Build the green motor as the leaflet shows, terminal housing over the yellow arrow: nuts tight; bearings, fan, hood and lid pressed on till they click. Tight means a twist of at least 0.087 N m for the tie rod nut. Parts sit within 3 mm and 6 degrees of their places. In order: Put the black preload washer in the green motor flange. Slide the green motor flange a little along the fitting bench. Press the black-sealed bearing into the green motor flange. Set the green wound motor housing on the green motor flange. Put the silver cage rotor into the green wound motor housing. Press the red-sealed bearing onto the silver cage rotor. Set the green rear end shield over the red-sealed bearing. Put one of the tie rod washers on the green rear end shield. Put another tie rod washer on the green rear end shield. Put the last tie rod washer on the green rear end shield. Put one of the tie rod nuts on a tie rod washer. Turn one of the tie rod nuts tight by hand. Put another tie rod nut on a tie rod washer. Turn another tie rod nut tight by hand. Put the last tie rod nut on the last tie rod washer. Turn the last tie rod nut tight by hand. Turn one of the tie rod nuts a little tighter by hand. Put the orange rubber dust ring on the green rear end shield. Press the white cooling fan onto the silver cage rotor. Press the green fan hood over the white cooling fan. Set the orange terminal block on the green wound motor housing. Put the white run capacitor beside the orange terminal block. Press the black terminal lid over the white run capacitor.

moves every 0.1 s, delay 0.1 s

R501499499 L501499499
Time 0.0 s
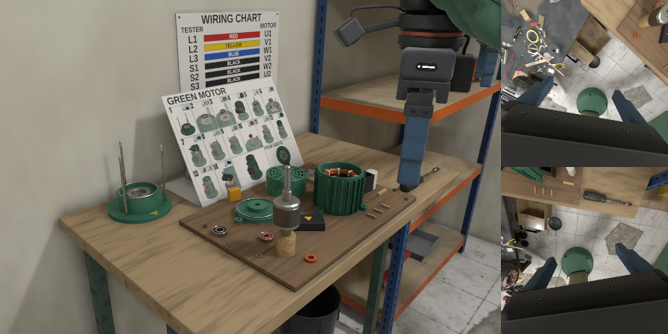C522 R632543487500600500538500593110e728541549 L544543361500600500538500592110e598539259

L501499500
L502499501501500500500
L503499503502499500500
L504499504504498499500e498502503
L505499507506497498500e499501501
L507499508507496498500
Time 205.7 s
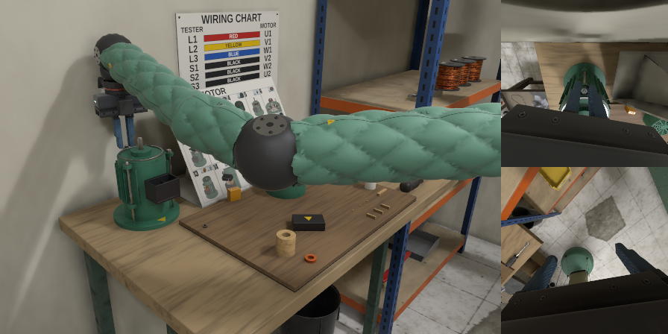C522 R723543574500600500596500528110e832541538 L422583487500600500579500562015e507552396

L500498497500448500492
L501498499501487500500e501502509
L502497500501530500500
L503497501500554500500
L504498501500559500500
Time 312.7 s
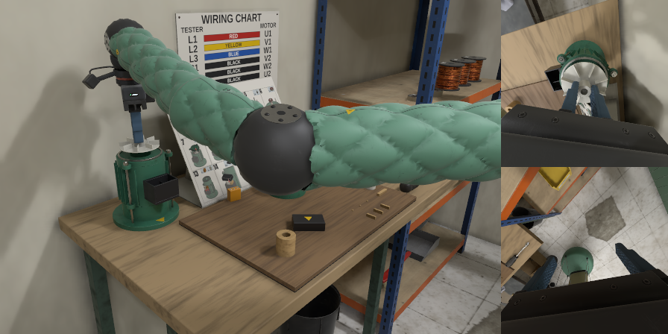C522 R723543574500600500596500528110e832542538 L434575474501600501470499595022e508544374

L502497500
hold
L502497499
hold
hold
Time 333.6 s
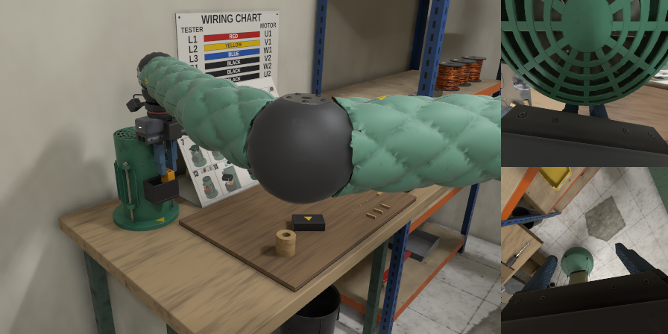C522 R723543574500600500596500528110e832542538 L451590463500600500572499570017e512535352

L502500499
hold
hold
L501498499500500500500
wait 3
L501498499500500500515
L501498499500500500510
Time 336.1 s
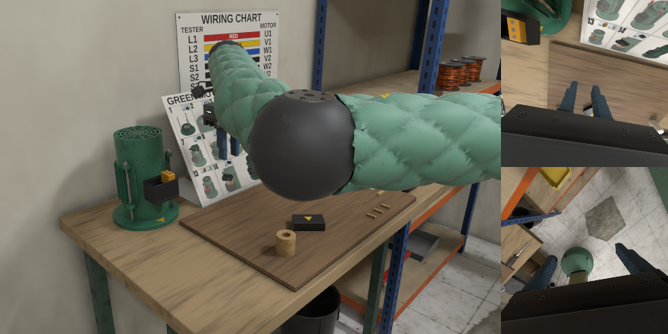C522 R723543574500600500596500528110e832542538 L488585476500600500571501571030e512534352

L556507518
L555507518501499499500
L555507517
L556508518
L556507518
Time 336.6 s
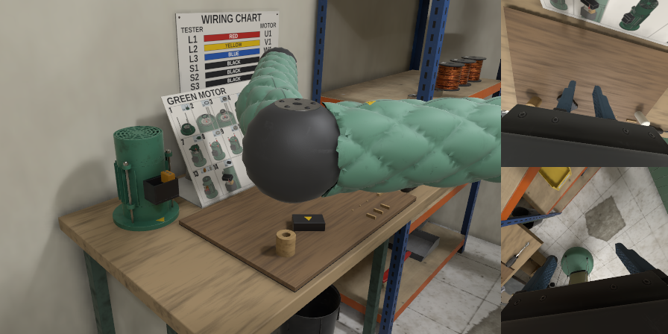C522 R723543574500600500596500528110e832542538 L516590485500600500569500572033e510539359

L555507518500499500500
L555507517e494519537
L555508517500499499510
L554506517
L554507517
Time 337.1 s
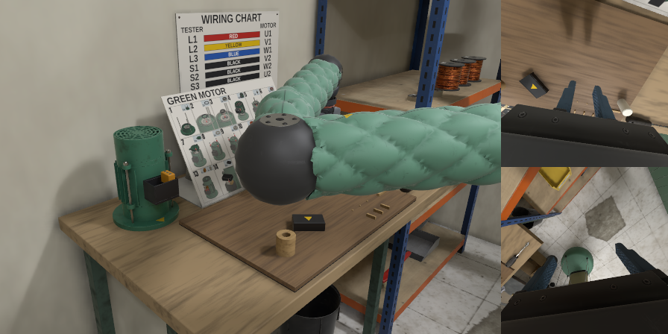C522 R723543574500600500596500528110e832542538 L544595495500600500569500573041e508547374

L556507518500500500500
L554507517500499500500
L553508517
L551508516
L536511511e506517537
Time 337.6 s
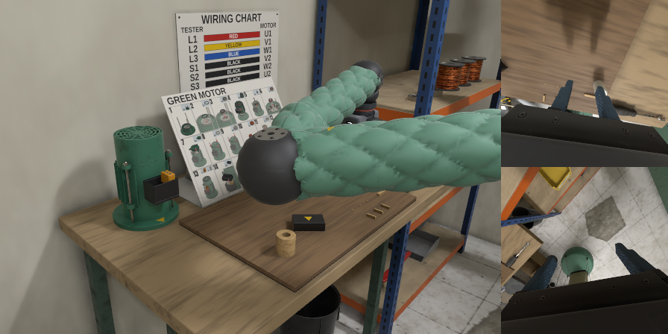C522 R723543574500600500596500528110e832541538 L571599504500600500568500573043e508559396

L522514506
L510510501
hold
hold
hold
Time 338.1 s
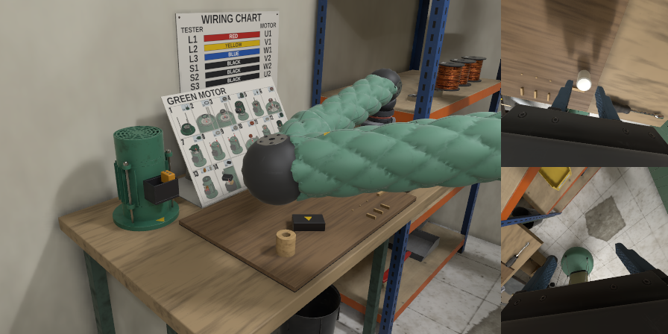C522 R723543574500600500596500528110e832541538 L582604507500600500568500574043e509564405

hold
hold
L500499500
hold
L500499499
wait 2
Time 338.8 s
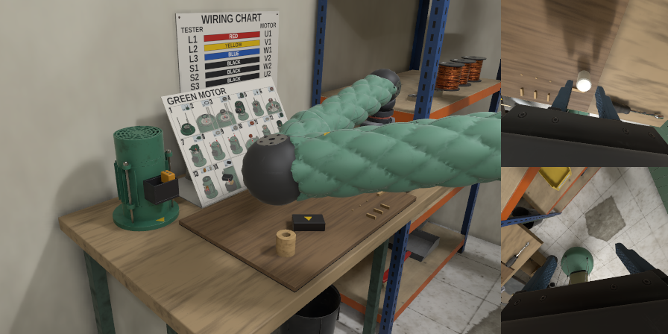C522 R723543574500600500596500528110e832541538 L581605508500600500568500573043e509564405

hold
L500503499500499500500
L500507499
L500509499
L501508499
hold
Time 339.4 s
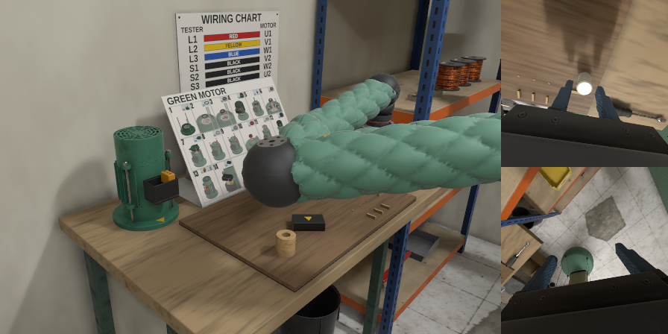C522 R723543574500600500596500528110e832541538 L581608507500600500567500574043e509564404

hold
hold
L500499499500500501460
L500499499500500501460
L501499499500500500460
L501498499500500500468
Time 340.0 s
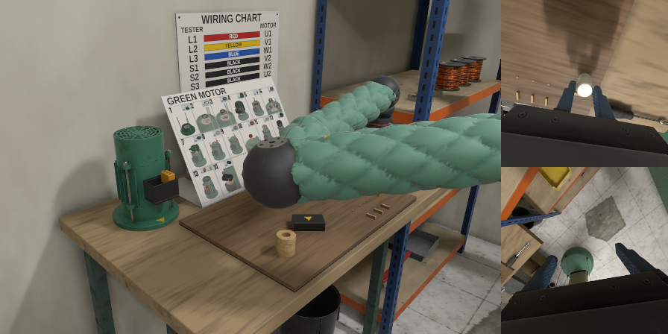C522 R723543574500600500596500528110e832541538 L581609507500600500567500574029e510565404

hold
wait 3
L498489499
L493480497
L478476491
L463479485
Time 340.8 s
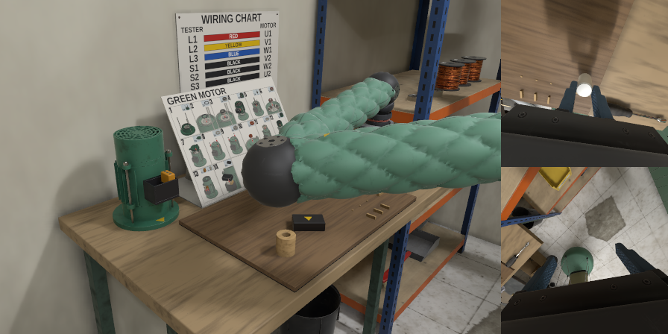C522 R723543574500600500596500528110e832541538 L580605507500600500567500574028e509563403

L452481481
L450484481500501500500
L447484481
L448484481
L450484481
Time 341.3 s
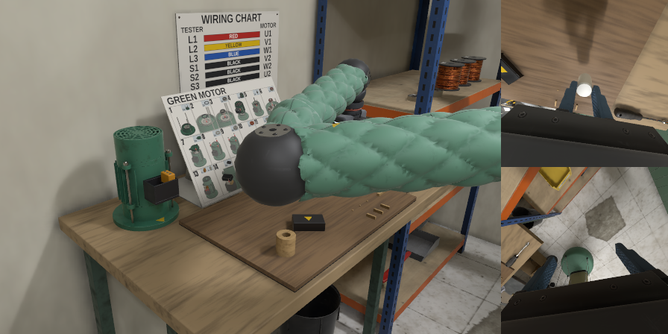C522 R723543574500600500596500528110e832541538 L556597498500600500568500573028e507552383

L450484481500501500500
L449484481
L449484480
L450484481500501501500
L450484481
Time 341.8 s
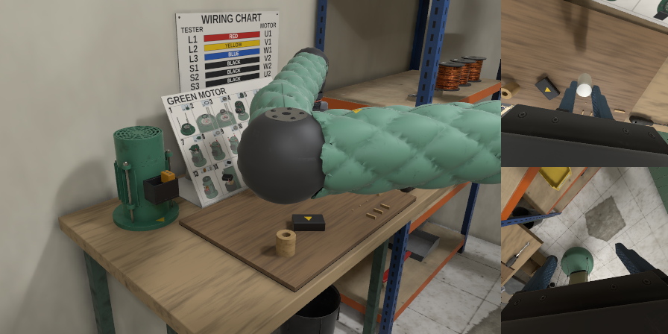C522 R723543574500600500596500528110e832541538 L530589489501600500569500573028e509542364

L449484481
L450484481
L449484481
L450484480500501501500
L449483480e501499495
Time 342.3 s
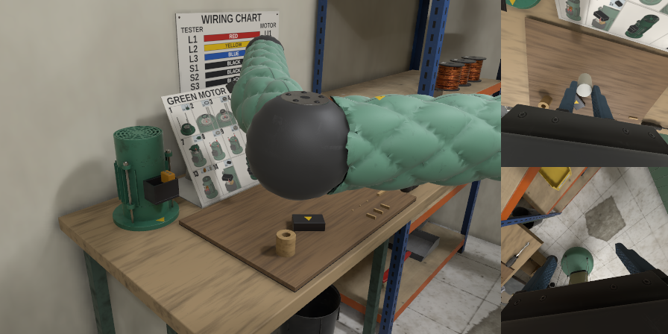C522 R723543574500600500596500528110e832541538 L503582479500600500569500572028e512535353

L449483480e500502499
L450484481
L451485481500501500500
L449484481
L450485481
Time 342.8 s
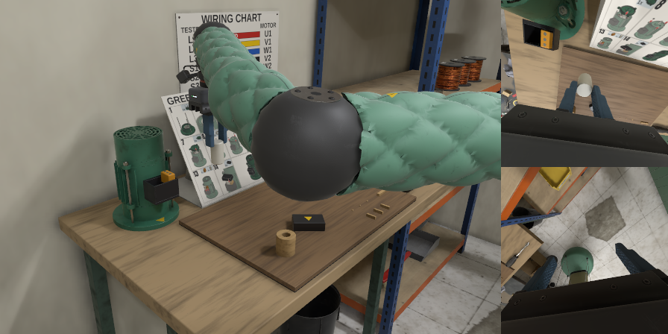C522 R723543574500600500596500528110e832542538 L476575470500600500570500571028e513533349

L449487481
L451492481500501501500
L457504483
L466516487
L482523493
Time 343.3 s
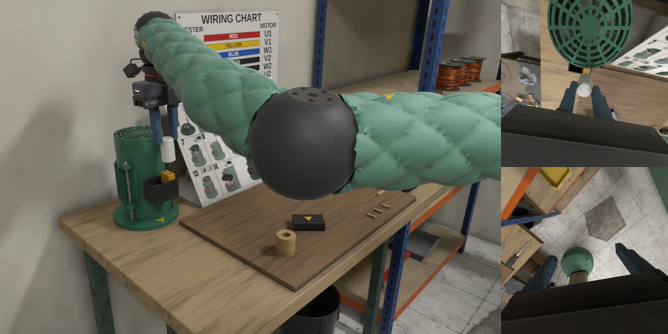C522 R723543574500600500596500528110e832542538 L450571460501600500571499570028e513534351

L495522497
L501512499
L502503499
hold
hold
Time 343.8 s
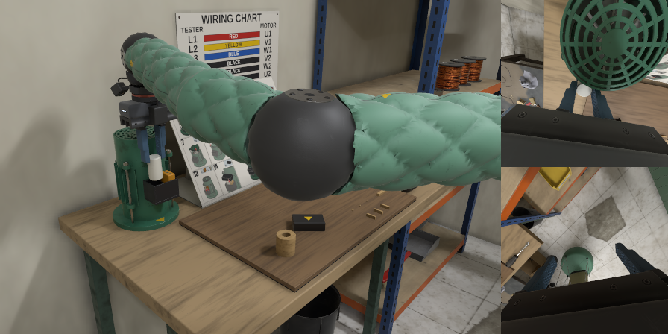C522 R723543574500600500596500528110e832542538 L445580459500600500571500570028e513534351

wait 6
L502497499
hold
hold
hold
L501502500
L501507500
L501513499
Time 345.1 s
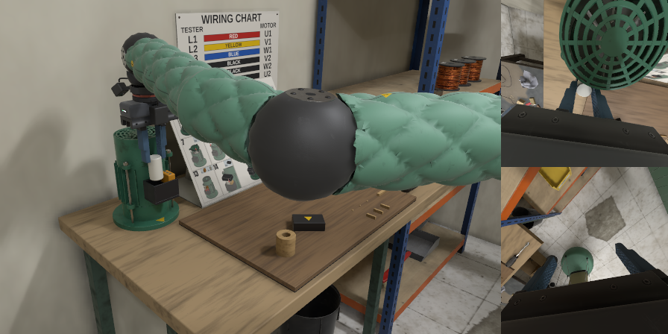C522 R723543574500600500596500528110e832542538 L446581459500600500571500570028e513534351

L501515499
L501516499
L501514499
L501509499
hold
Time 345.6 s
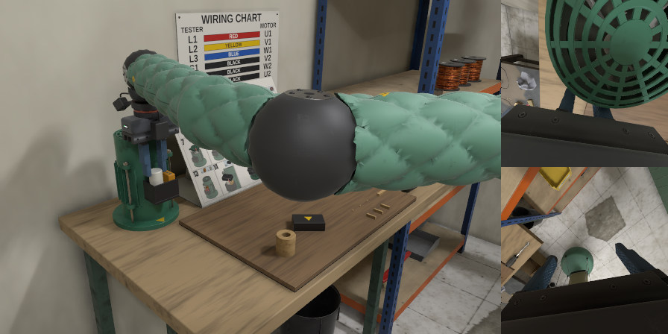C522 R723543574500600500596500528110e832542538 L445589459500600500571500570028e513534350

hold
hold
L502498499500500500514
L502498499500500500509
L501498499
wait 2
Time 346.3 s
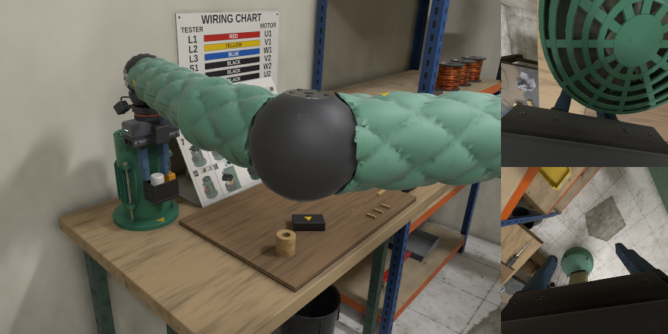C522 R723543574500600500596500528110e832542538 L446590458500600500571500570037e513534350

hold
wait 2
L503488499
L507479499500502500500
L521475499500505501500
L537480498500509500512e503497490
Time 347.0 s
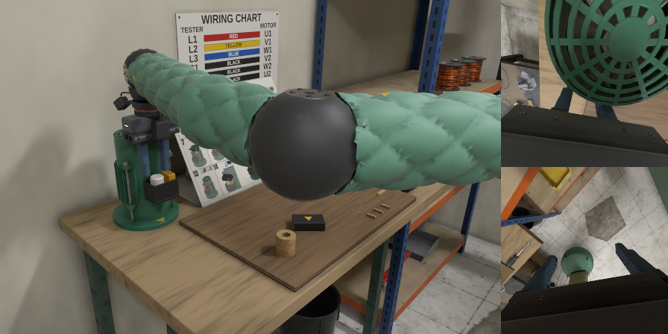C522 R723543574500600500596500528110e832542538 L446587458500600500572500570037e513533350

L549490497500512500500
L553500497500514500500
L555511497500514500500
L554516498500514499511
L553518498500514499500
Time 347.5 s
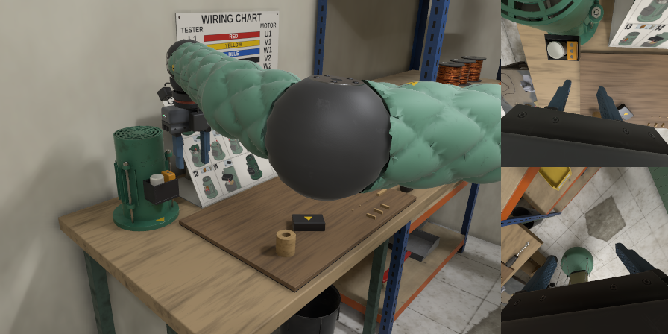C522 R723543574500600500596500528110e832542538 L469584458499600500584501554049e517528340

L553519498500514499500
L552519497500513499500
L553519497500513499512e502500495
L553519497500513500500
L553518498501514500500
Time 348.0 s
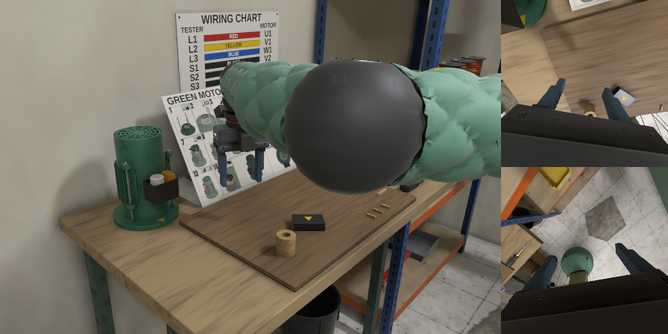C522 R723543574500600500596500528110e832541538 L496595457500600499595501532072e520524333

L553519498500514499500
L551518498500513499512
L551518498500513500500
L547518497500512500500
L534518498500508499500e495507507
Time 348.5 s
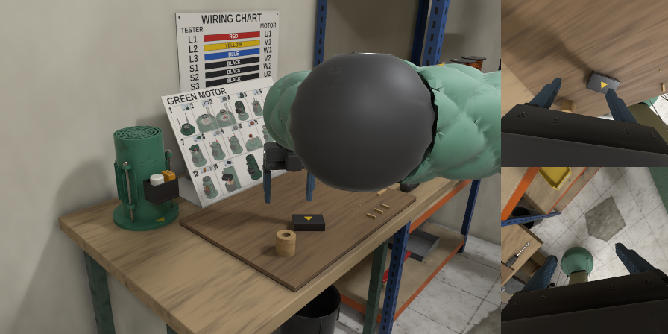C522 R723543574500600500596500528110e832541538 L522605456499600500600501508084e521523332

L519517499500504499500e495509508
L507510499
L503503499500501500500
hold
hold
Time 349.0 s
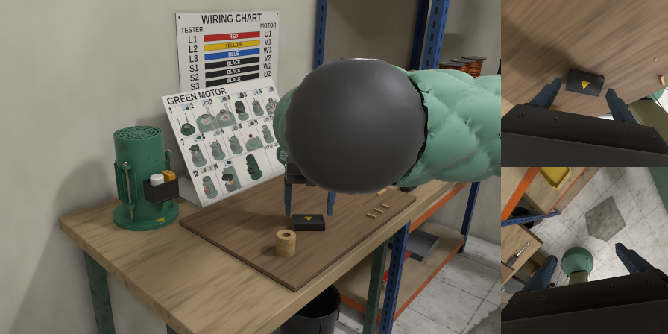C522 R723543574500600500596500528110e831542538 L531612456500600500600500500084e520524334

L501503500
L500509500
L500512500
L500510500
L501506499
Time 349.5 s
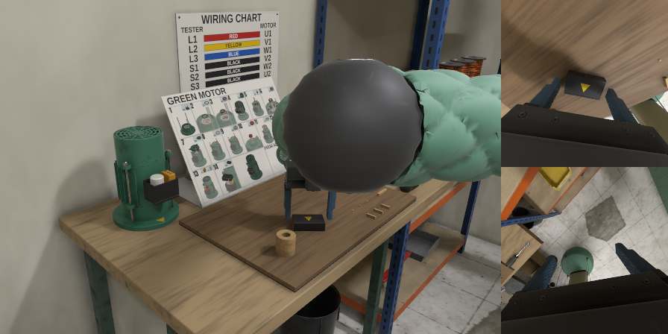C522 R723543574500600500596500528110e831542538 L531615456500600500600500500084e519524335

hold
hold
L501498499501500500460
L501498500500500500460
L501498500500500500460
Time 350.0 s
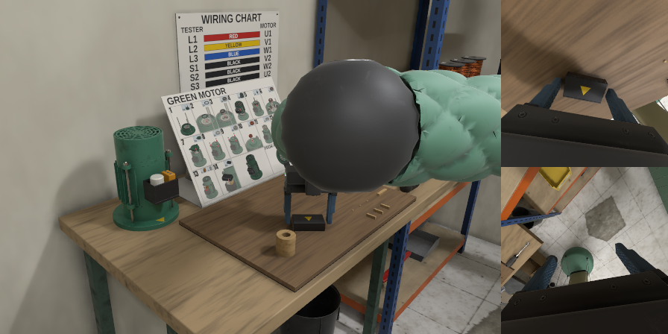C522 R723543574500600500596500528110e831542538 L531617456500600500600500500084e519524335

L501498500500500500460
L501498499500500500490
L501498499500500500490
L501499499500500500490
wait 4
L497489500500499500500
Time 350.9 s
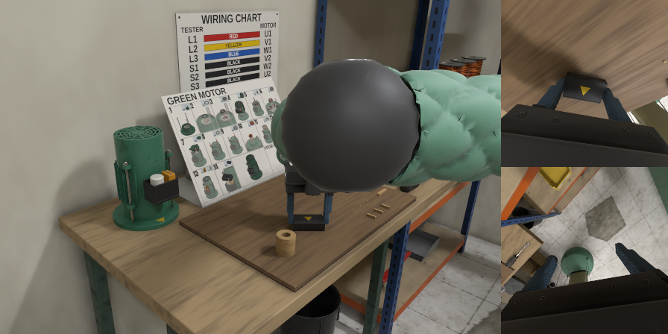C522 R723543574500600500596500528110e831542538 L531617456500600500600500500070e519525335

L491479500500498500500
L477472501500494500500
L464470501500490500500
L454467502500487500500e499504499
L453466502500487501500
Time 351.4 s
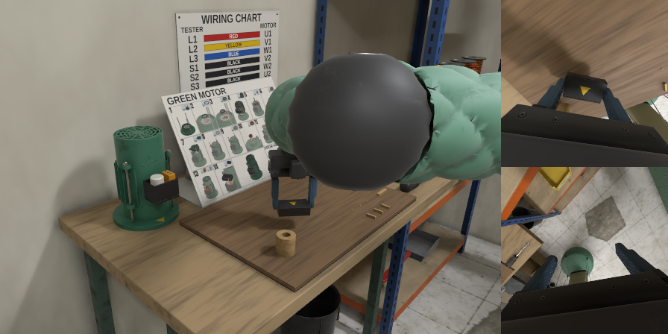C522 R723543574500600500596500528110e831542538 L520606456501600500599499510070e521523333

L453466503500487501500
L454467502500487501500
L453466503500487501500
L452466502500487501500
L453467502500487500500
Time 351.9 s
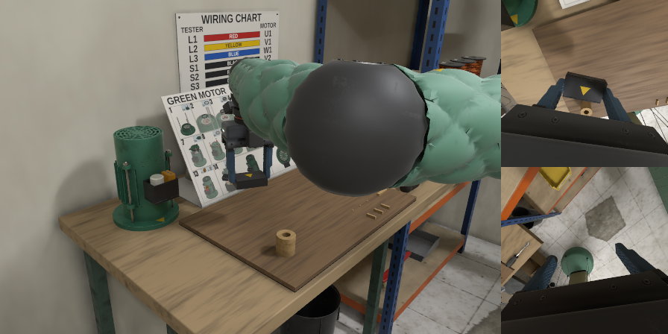C522 R723543574500600500596500528110e832542538 L495590458500600500595500533070e520524333

L453467502500487500500
L453466502500487501500
L454467502500487501500
L453466502500487501500
L453467502500487501500
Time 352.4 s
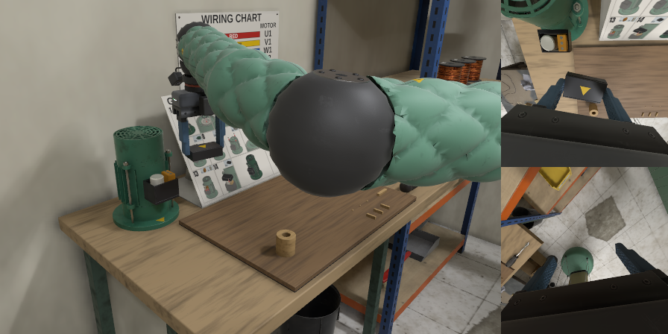C522 R723543574500600500596500528110e832541538 L470574459501600500584499554070e517527340

L453468502500487501500
L456475502500487501500
L468499502500490501500
L482526501
L494541499499498501500
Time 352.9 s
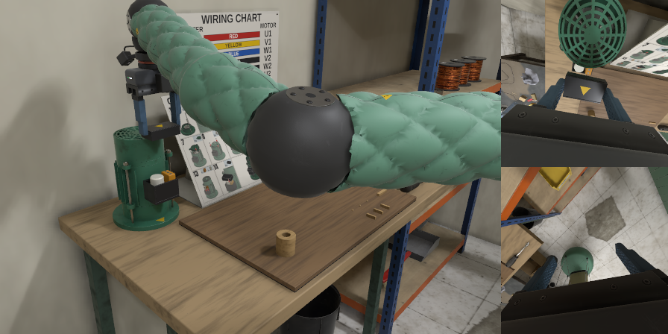C522 R723543574500600500596500528110e832541538 L449566460501600500572499570070e512534352

L499542499500499501500
L502537499
L502529499
L501515500
L501505500
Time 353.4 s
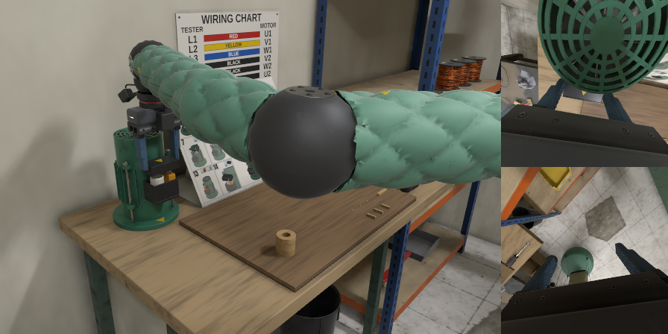C522 R723543574500600500596500528110e832541538 L448585460500600500571500571070e513533351

hold
hold
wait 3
L502502499500501500500
L502506499
L502508499500501500500
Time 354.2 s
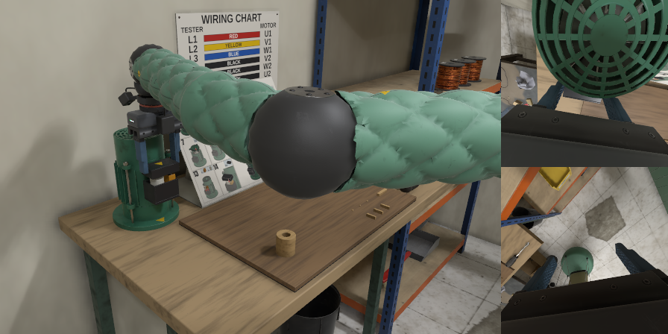C522 R723543574500600500596500528110e832541538 L448586461500600500571500570070e513533351

L501508499
L501507499
L501506499
L501505499
L501508499
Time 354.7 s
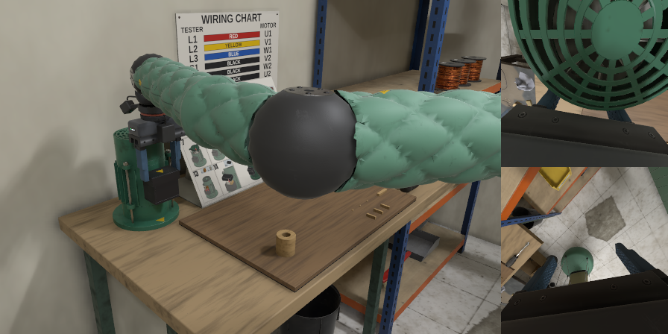C522 R723543574500600500596500528110e832541538 L448590460500600500572500570070e513533351

L501505499
L501505500
hold
hold
L501501500
L501497499
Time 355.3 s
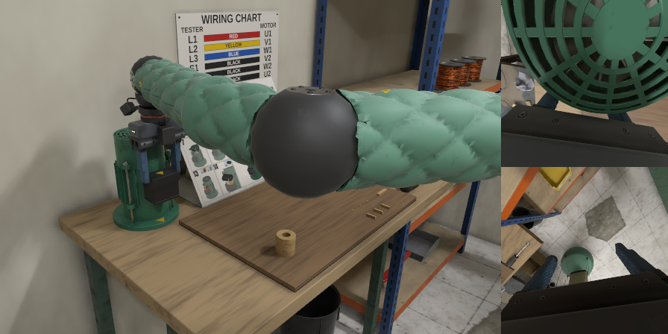C522 R723543574500600500596500528110e832541538 L448591460500600500572500570070e513533351

L501496499
hold
hold
hold
hold
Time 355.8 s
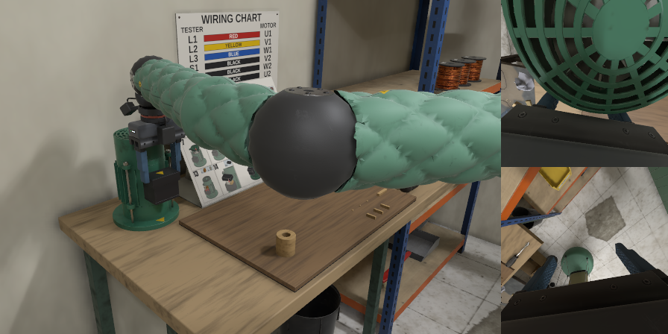C522 R723543574500600500596500528110e832541538 L448591460500600500572500570070e513533351

L502498499
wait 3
L502498499500500500514
L502498499500500500512
hold
hold
L501498500
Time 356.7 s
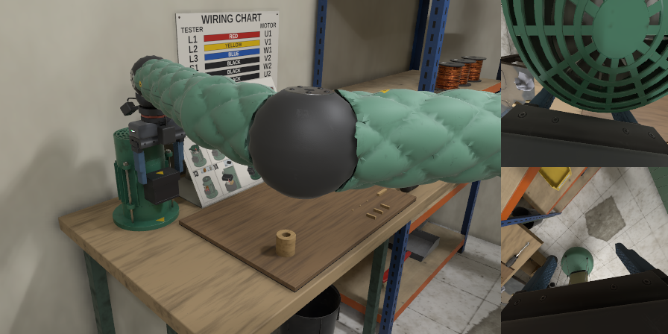C522 R723543574500600500596500528110e832541538 L448591460500600500572500570082e513533350

hold
hold
hold
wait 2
L501487499
L502476497
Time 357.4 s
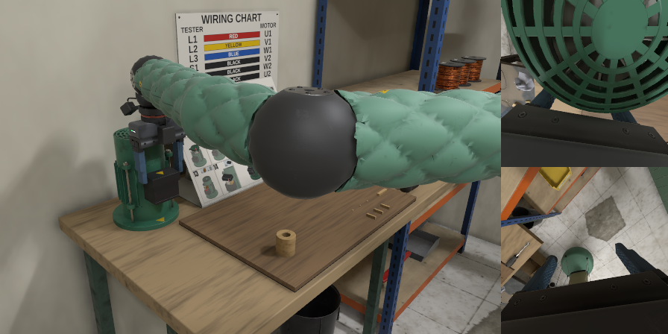C522 R723543574500600500596500528110e832541538 L448591460500600500572500570082e513533351

L507467487
L514463476
L518458466
L520457463
L521458463
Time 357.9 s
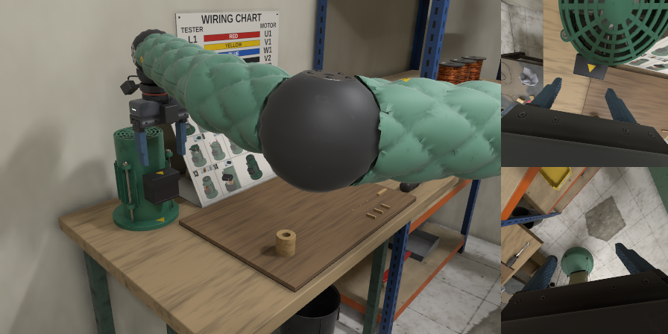C522 R723543574500600500596500528110e832541538 L453576452500600500572500570082e516527342

L520460465
L516467472e511492480
L512476479
L507486488
hold
